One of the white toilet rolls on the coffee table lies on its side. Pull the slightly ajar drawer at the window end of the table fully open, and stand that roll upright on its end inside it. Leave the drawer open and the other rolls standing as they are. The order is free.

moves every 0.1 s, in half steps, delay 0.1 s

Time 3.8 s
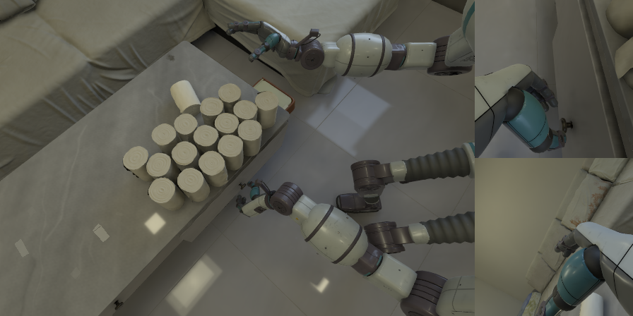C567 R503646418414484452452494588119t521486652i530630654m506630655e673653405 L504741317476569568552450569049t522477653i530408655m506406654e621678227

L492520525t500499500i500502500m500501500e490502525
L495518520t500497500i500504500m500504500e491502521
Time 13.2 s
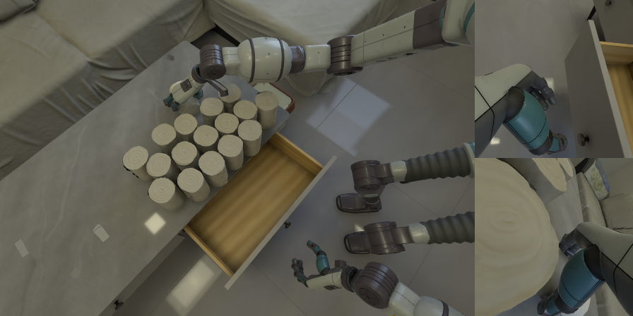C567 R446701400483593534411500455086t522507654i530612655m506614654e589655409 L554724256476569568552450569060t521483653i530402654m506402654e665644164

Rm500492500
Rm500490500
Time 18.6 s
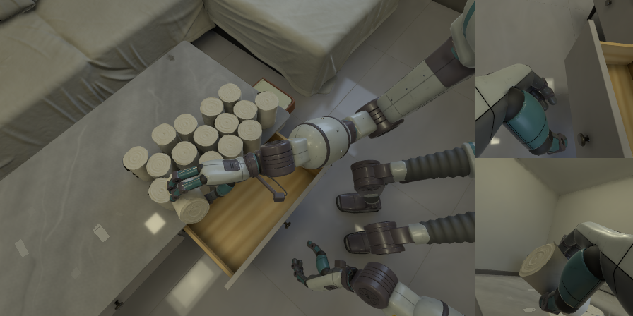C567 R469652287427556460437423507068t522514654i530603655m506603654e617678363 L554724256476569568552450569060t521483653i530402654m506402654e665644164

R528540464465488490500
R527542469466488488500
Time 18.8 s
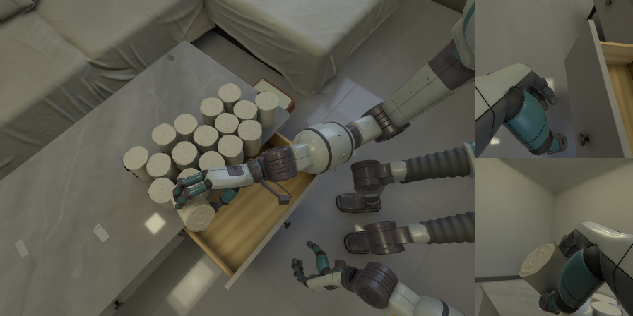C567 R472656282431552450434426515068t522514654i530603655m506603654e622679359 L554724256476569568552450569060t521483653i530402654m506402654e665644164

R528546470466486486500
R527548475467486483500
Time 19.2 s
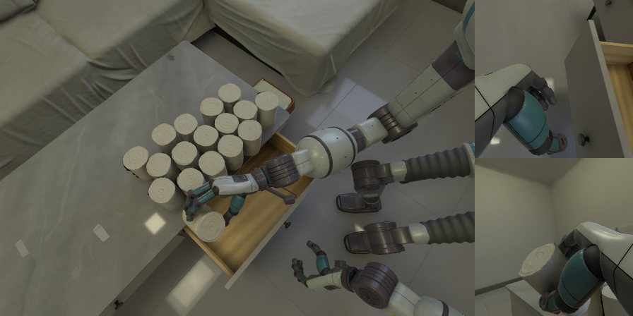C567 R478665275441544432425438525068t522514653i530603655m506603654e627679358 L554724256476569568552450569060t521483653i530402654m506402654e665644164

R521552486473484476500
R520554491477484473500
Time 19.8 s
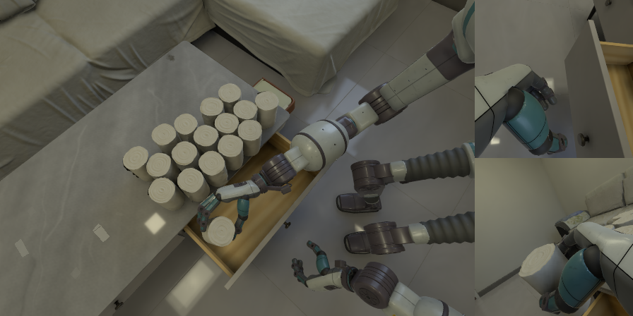C567 R485682271466538414408469523068t522514653i530603655m506603654e622676375 L554724256476569568552450569060t521483653i530402654m506402654e665644164

R520588507491486465500
R521600509494490468500
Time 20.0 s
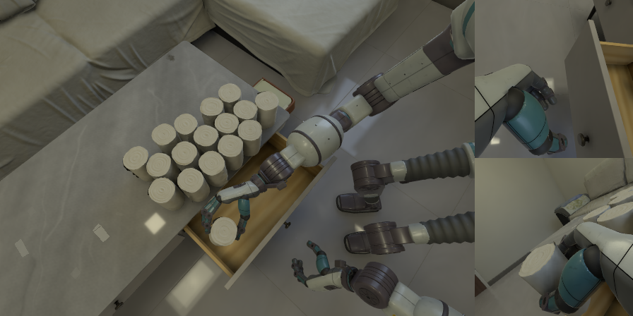C567 R488691271475537411404481519068t521514653i530603655m506603654e618674383 L554724256476569568552450569060t521483653i530402654m506402654e665644164

R520606514496494474500
R520612514498496482500
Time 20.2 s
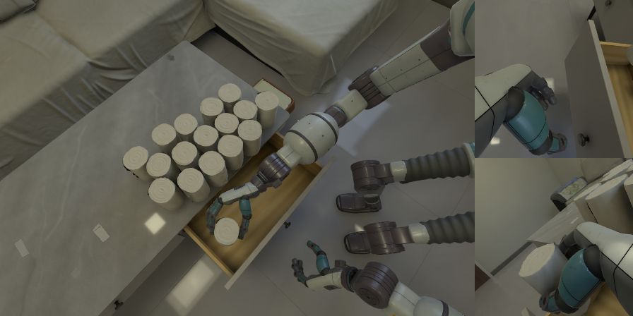C567 R491701272482537409402492516068t521514653i530603655m506603654e614671388 L554724256476569568552450569060t521483653i530402654m506402654e665644164

R516606515500500490500
R511590512
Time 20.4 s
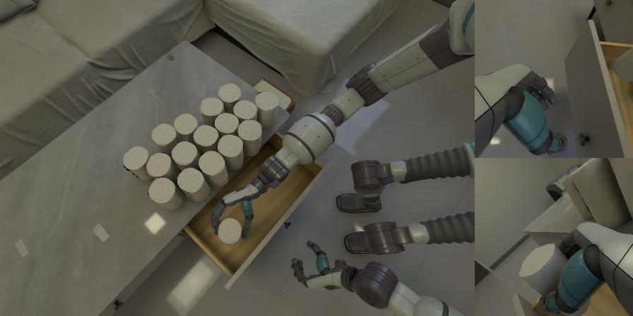C567 R493713274485537408401498516068t521514653i530603655m506603654e612670391 L554724256476569568552450569060t521483653i530402654m506402654e665644164

R508568508500500498500
R503536503500500498500
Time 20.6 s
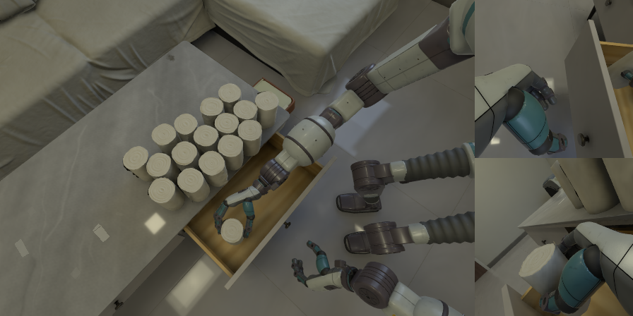C567 R494721275484537409401499516068t521514653i530603655m506603654e612671390 L554724256476569568552450569060t521483653i530402654m506402654e665644164

R500514502
hold
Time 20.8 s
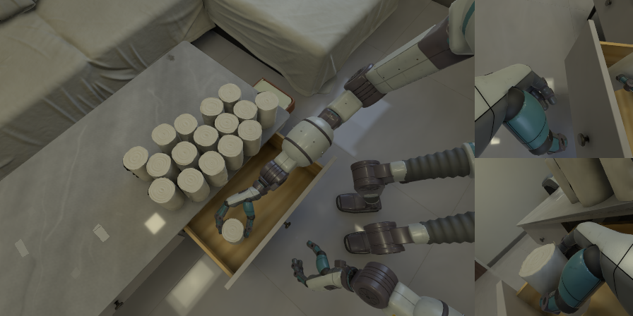C567 R494725275485537408401500516068t521514653i530603655m506603654e610671390 L554724256476569568552450569060t521483653i530402654m506402654e665644164

hold
R500518502
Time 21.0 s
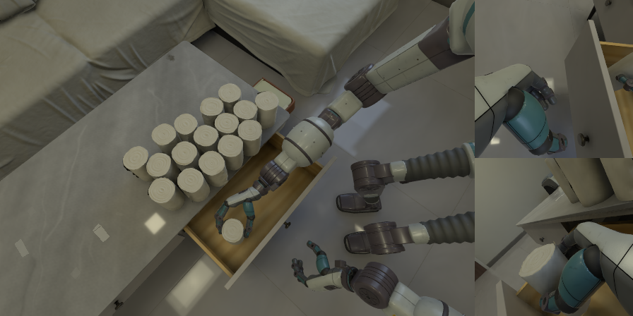C567 R494725275485537408401500516068t521514653i530603655m506603654e610671390 L554724256476569568552450569060t521483653i530402654m506402654e665644164

R503538503
R503554505
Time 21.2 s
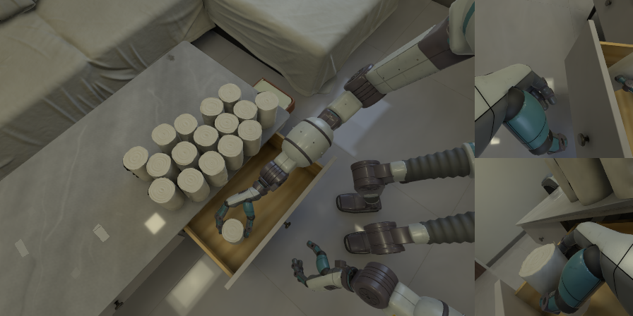C567 R494727276485537409401500516068t521514653i530603655m506603654e610671390 L554724256476569568552450569060t521483653i530402654m506402654e665644164

R503556503
R503548503
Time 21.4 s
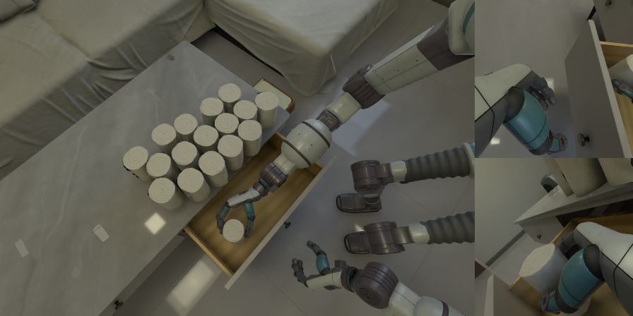C567 R494733276485537408401500516068t521514653i530603655m506603654e609671389 L554724256476569568552450569060t521483653i530402654m506402654e665644164

R502534501
R500524500
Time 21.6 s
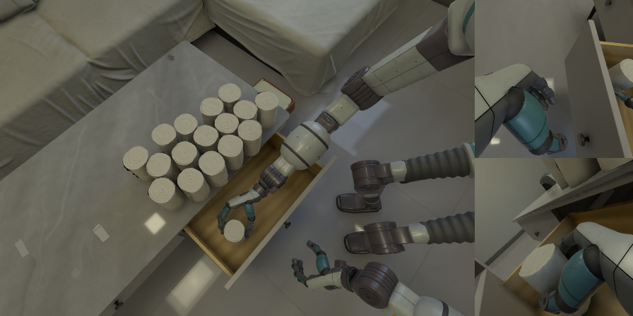C567 R495738276485537408401500516068t521514653i530603655m506603654e607671388 L554724256476569568552450569060t521483653i530402654m506402654e665644164

R498522500
R500524500
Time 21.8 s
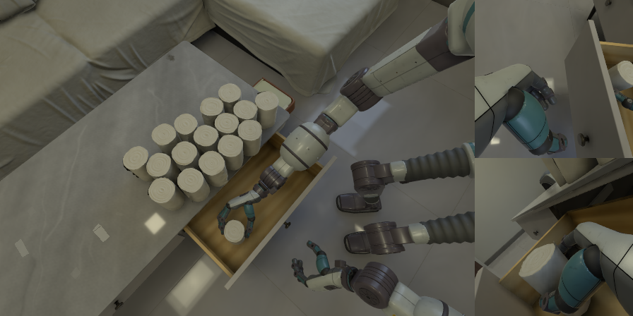C567 R495740276485537408401500516068t521514653i530603655m506603654e606671387 L554724256476569568552450569060t521483653i530402654m506402654e665644164

R500522502
hold
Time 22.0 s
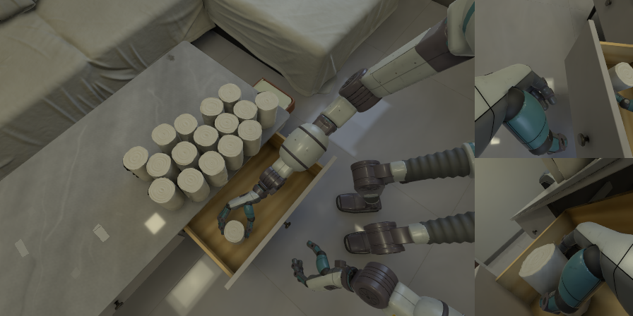C567 R495742276485537408401500516068t521514653i530603655m506603654e605671386 L554724256476569568552450569060t521483653i530402654m506402654e665644164

hold
R500508502
hold
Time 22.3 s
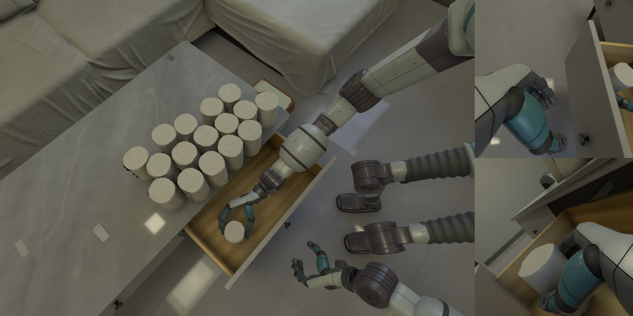C567 R495742276485537408401499516068t522514654i530603655m507603654e605671385 L554723256476569568552450569060t521483653i530402654m506402654e665644164

Rt500526496i499485499m499490498
Rt500509500i500495500m500497500
R500508502t500499500i500501500m500501500
hold
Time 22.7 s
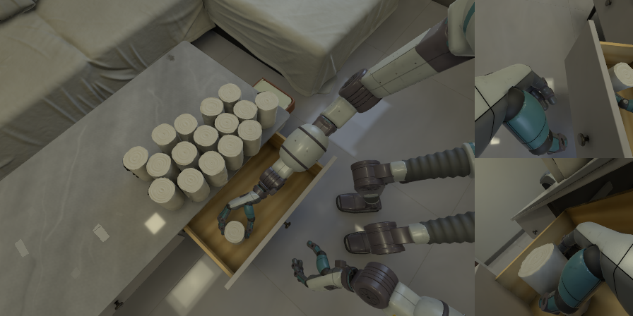C567 R495742276485537408401499516070t522513654i531603655m506603654e605671385 L554723256476569568552450569060t521483653i530402654m506402654e665644164

hold
Rt499501500i499500500m500501500
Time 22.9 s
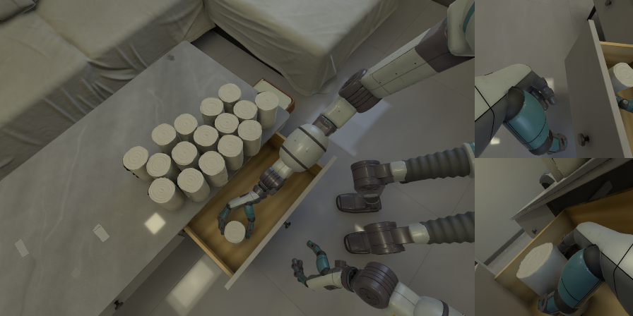C567 R495743276485537408401499516074t523510654i531605655m507605654e605671385 L554724256476569568552450569060t521483653i530402654m506402654e665644164

Rt499500500i500502500m500502500
Rt498495500i500506500m500506500
Rt498492500i500510500m499510500
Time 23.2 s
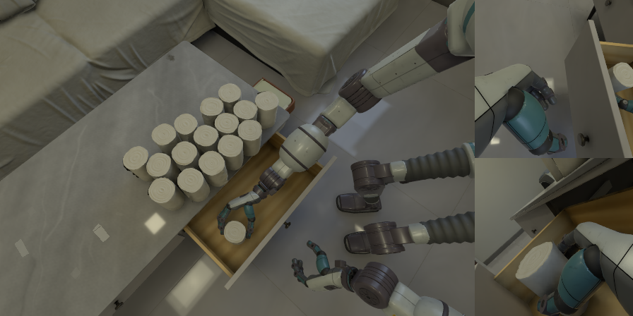C567 R495743276485537408401500516078t523509654i530607655m507607654e605671385 L554723256476569568552450569060t521483653i530402654m506402654e665644164

Rt498488499i499511500m499511500
Rt499493500i499506500m499506500
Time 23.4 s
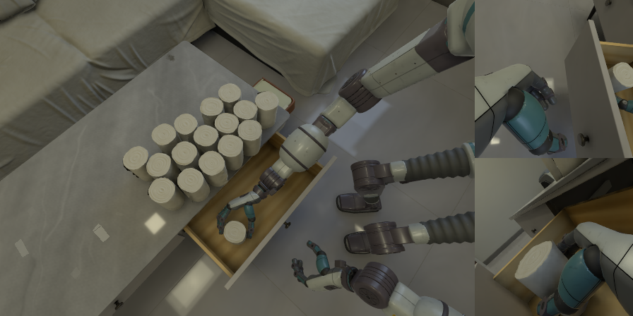C567 R495743276485537408401500516091t521503654i530615655m506614654e605671385 L554724256476569568552450569060t521483653i530402654m506402654e665644164

Rt500497500i500501500m500501500
R500496500t501499500i500501500m500501500
